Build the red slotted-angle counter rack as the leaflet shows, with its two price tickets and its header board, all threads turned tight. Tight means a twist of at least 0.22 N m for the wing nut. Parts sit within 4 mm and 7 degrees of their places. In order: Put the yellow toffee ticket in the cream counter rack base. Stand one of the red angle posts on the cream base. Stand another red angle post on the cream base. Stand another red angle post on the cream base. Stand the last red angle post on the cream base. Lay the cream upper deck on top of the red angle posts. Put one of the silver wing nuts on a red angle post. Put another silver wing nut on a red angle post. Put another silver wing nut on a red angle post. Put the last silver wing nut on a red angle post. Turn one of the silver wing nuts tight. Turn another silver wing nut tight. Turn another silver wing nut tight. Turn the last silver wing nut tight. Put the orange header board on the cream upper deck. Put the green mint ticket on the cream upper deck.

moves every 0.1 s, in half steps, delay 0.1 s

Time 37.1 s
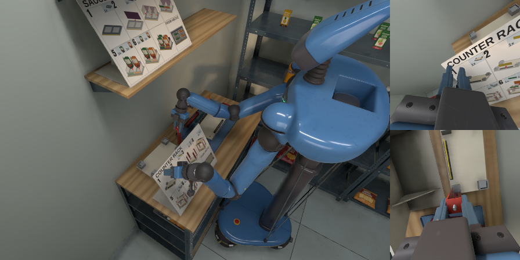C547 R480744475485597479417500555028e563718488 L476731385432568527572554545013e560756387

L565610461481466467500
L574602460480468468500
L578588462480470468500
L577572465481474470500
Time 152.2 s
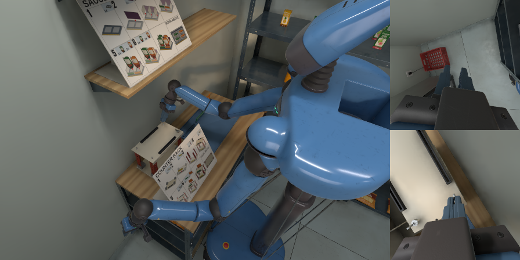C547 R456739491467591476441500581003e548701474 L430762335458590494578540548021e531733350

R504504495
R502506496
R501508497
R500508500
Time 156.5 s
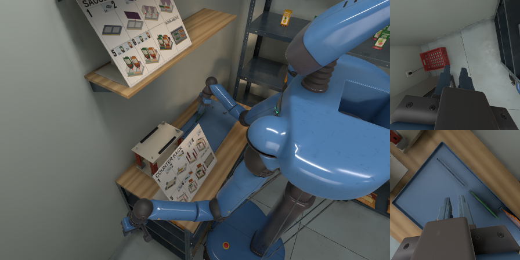C547 R519759536471595488464501593017e584723482 L430762335458590494578540548021e531733350

R597540569502512496500
R595540570502510496500
R595540570504510495500
R596538571504512495500
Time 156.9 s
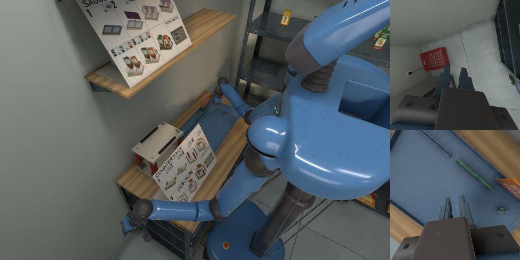C547 R540768551473596491472501596017e592724486 L430762335458590494578540548021e531733350

R596540567501512494500
R592540565501512494500
R578540554502510496500
R561536544502508496500
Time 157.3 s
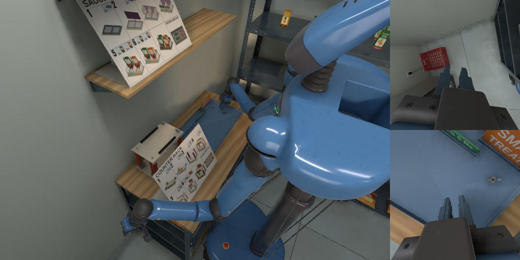C547 R559777565475597494480501598017e599722492 L430762336458590494578540548021e531733350

R541530526
R523522514502502499500
R509512506
hold
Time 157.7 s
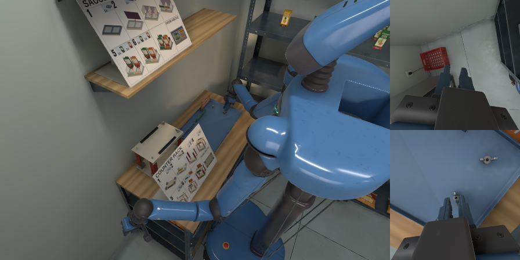C547 R565783569476597495482501598017e600721495 L430762335458590494578540548021e531733350

R500498500502500499500
hold
hold
R500510500500504500500
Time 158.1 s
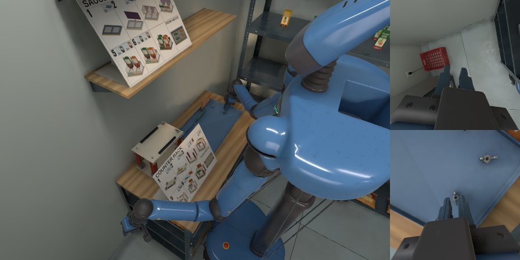C547 R565783569476597496482500598017e600721494 L430762335458590494578540548021e531733350

R497520499500506500500
R499526498
R500526500
R500522500
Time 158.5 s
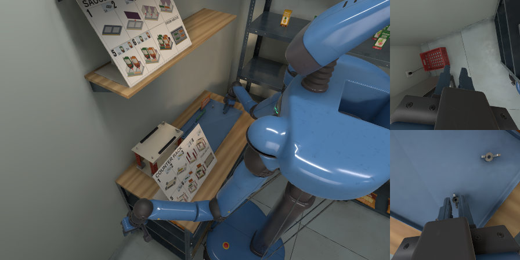C547 R565789569476597496485500599017e600721495 L430762335458590494578540548021e531733350

R500516500
R502510499
hold
hold
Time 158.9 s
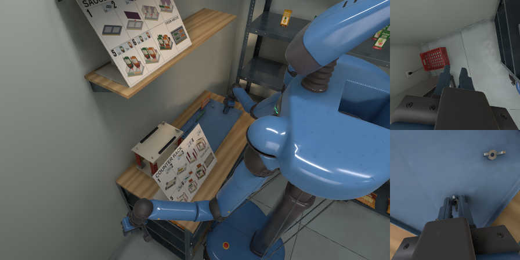C547 R565790569476597496485500599017e600721495 L430762335458590494578540548021e531733350

R500500500500500500483
hold
R500498500
hold
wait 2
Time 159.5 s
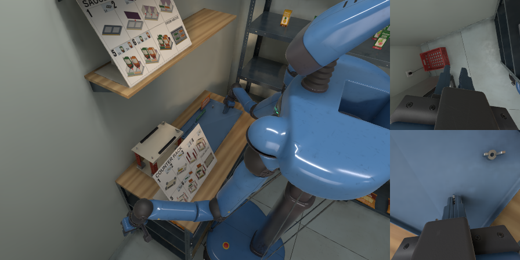C547 R565790569476597496485500599003e600721495 L430762335458590494578540548021e531733350

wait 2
R500494500
R500484500
R497470499
R492456495
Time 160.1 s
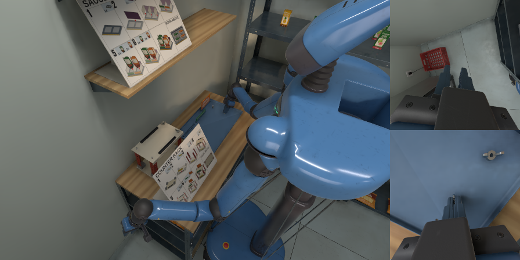C547 R565787569476597496485500599003e600721494 L430762336458590494578540548021e531733350

R484438489500498500500
R476424482498496501500
R466412470498494501500
R455406460500490500500
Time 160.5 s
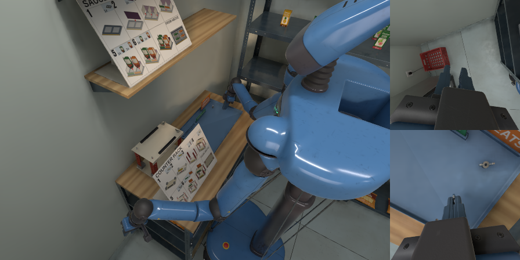C547 R560771565476597496483500598003e599723492 L430762336458590494578540548021e531733350

R442414454500488500500
R429426453497488499500
R410444453497486499500
R394458454500484500500
